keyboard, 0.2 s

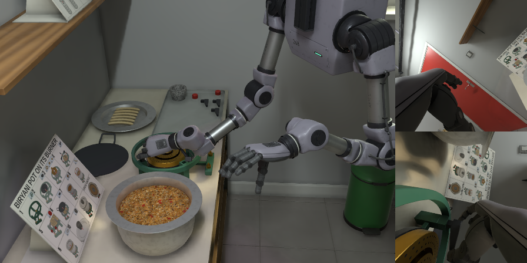R -240 999 1549, -55 50 67, -81 -10 -58, 42, tips 16 7 125, 24 84 126, 5 45 63, -12 43 56, -28 40 50. L 89 722 968, -53 74 -41, 78 62 12, 96, tips 15 12 123, 26 -105 124, 5 -106 125, -16 -106 122, -40 -102 103. Base. Camera 1122, -2 51 86, 100 4 0

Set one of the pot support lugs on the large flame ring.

R> f5 x15
